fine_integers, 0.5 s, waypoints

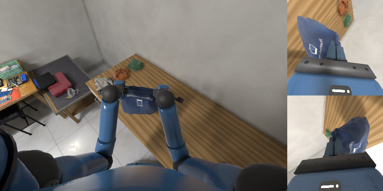R 527 -76 1215, 72 -3 -70, -69 6 -72, 7. L 541 147 1214, 71 -3 -70, 70 -6 71, 6. Base. Head 3 54. Camera 103 4 1757, 58 3 -81, 5 -100 0
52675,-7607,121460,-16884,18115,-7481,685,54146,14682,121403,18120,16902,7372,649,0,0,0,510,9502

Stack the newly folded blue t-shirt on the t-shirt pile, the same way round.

48534,-3877,121476,-13802,20399,-7567,347,56726,17010,121422,20329,13815,7543,501,39,-4,10,495,9500
